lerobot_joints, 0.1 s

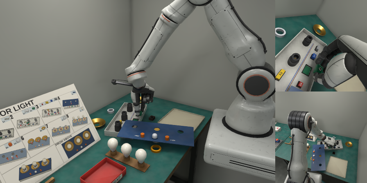R joints 2 29 118 -75 49 115, 570 -148 71, 0 0 -100, 18 -98 0, 27, tips 21 40 176, 34 88 178, 8 89 178, -14 60 80, -31 59 72. Torso joints 576. Base. Camera 151 775 594, 39 -84 -37, -91 -41 -1
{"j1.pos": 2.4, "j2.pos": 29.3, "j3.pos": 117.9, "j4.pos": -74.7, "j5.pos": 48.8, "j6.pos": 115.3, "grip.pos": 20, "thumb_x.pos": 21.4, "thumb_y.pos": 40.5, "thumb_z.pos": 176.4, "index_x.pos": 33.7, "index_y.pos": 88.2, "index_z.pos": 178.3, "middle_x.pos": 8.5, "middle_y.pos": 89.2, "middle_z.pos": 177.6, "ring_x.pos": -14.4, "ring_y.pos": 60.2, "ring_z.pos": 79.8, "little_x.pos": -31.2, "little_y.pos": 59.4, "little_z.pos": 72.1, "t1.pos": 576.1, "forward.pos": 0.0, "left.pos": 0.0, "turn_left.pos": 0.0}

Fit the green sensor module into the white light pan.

{"j1.pos": 2.4, "j2.pos": 29.7, "j3.pos": 117.5, "j4.pos": -74.8, "j5.pos": 48.6, "j6.pos": 115.5, "grip.pos": 9, "thumb_x.pos": 22.4, "thumb_y.pos": 55.0, "thumb_z.pos": 173.1, "index_x.pos": 32.6, "index_y.pos": 81.0, "index_z.pos": 176.1, "middle_x.pos": 8.8, "middle_y.pos": 83.2, "middle_z.pos": 175.5, "ring_x.pos": -14.7, "ring_y.pos": 60.6, "ring_z.pos": 79.6, "little_x.pos": -30.6, "little_y.pos": 59.4, "little_z.pos": 71.9, "t1.pos": 576.0, "forward.pos": -0.1, "left.pos": -0.1, "turn_left.pos": 0.0}
